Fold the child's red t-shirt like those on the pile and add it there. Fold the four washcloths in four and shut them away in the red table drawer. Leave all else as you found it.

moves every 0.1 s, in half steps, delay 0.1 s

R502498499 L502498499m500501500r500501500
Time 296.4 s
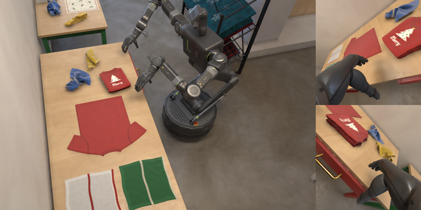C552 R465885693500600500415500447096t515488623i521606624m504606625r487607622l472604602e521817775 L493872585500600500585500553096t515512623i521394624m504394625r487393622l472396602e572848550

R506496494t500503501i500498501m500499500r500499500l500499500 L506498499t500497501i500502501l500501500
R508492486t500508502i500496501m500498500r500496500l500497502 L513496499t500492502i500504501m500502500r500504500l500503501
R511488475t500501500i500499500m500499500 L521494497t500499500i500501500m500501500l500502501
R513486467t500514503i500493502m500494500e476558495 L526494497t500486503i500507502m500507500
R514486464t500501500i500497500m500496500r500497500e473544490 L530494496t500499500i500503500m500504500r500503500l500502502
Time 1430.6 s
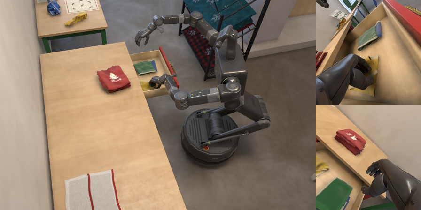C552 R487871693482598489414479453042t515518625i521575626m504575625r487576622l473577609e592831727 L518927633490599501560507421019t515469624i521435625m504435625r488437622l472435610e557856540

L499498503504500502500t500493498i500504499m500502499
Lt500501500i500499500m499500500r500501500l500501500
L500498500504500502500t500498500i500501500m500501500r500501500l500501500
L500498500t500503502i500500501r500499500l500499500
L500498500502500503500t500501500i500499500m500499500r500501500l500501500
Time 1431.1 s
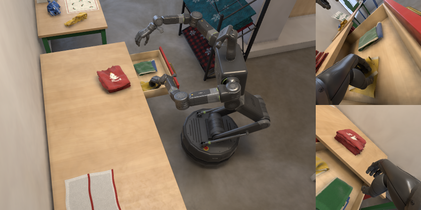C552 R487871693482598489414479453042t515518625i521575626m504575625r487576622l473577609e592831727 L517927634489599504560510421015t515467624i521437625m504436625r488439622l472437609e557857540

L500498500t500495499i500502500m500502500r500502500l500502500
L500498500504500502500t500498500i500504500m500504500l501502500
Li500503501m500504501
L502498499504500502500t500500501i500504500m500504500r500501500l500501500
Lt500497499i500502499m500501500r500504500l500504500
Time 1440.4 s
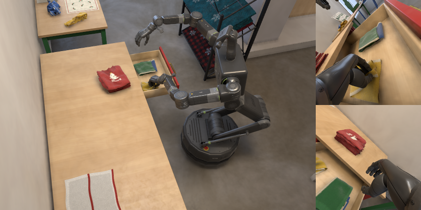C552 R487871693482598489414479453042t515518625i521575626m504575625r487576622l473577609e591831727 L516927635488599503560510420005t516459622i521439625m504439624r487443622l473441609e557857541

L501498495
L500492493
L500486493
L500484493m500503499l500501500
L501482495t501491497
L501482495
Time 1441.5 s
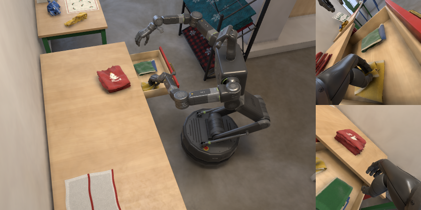C552 R487871693482598489414479453042t515518625i521575626m504575625r487576622l473577609e592831727 L515922633489599503560509421004t516459622i521440625m504440624r487444622l473442609e556854539

Lr500501500
Lt500490496
L502496496501502497500i499508497m500503499
L501490495502504496500
L498482489506508494500
L496476486509514492500
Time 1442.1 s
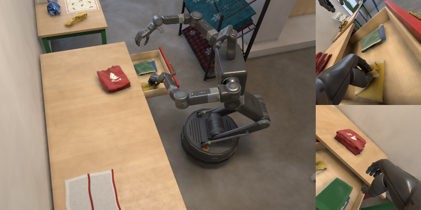C552 R487871693482598489414479453042t515518625i521575626m504575625r487576622l473577609e592831727 L515921633490599504559509420004t516459622i521441625m504440624r487444622l473443609e556853538

L494472485513518490500m500503499
L492470486515518489500
L491470489514516487500
L491470489512516488500
L490472492513518490500
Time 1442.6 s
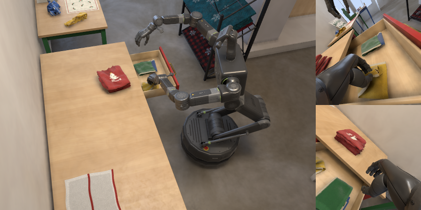C552 R487871693482598489414479453042t515518625i521575626m504575625r487576622l473577609e592831727 L513914630501599515548513413004t516459622i521441625m504441624r487444622l473443609e556850533

L492476493515518489500
L490476494514518487500
L490476494514516487500
L488476495515516489500
L488478495515516489500
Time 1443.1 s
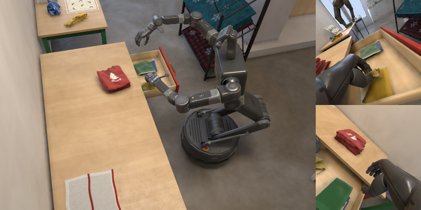C552 R487871693482598489414479453042t515518625i521575626m504575625r487576622l473577609e592831727 L511909630512596524538518409004t517459622i521441625m504441624r487444622l473443609e558856533

L489480497513516490500
L493482500509512492500
L496488500506508494500
hold
hold
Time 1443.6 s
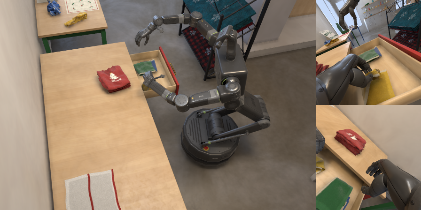C552 R487871693482598489414479453042t515518625i521575626m504575625r487576622l473577609e592831727 L509905630523592531529524407004t517459622i521441625m504441624r487444622l473443609e558860538

hold
hold
hold
hold
hold
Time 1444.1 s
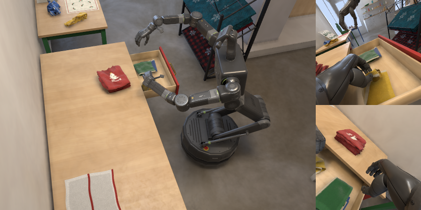C552 R487871693482598489414479453042t515518625i521575626m504575625r487576622l473577609e592831727 L509905630523592531529524407004t517459622i521441625m504441624r487444622l473443609e558860538

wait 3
R502496499498500501500 L501488497501500502500
R503494498494502501500t500501500m500499500r500499500 L502478496502498503500
R506492499489506502500 L501464495503494505500e496478481
R508490498487506501500i500499500l500499500 L500454493501492506500
R510488497484508500500r500499500 L499446491501492506500
R509490495484508500500t500501500m500499500r500499500 L500446493501492506500
